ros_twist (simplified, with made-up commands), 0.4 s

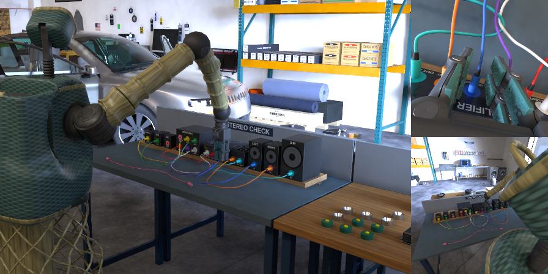R 791 -364 68, -1 0 -100, 19 98 -1, 30. Camera -1292 -1556 711, 83 51 -22, 53 -85 1

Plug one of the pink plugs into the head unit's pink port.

twist: {linear: {x: -0.073, y: 0.007, z: 0.044}, angular: {x: 0.00, y: 0.00, z: -0.35}}
gripper: {position: 0.029}
